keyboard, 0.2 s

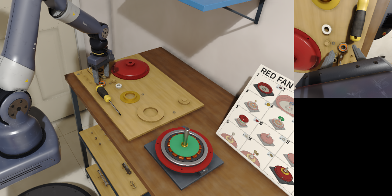R -185 658 981, -1 100 0, -53 -1 -85, 59. Base. Camera 715, 2 62 79, 100 -3 0

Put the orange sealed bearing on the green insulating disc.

> a1 f12 x3
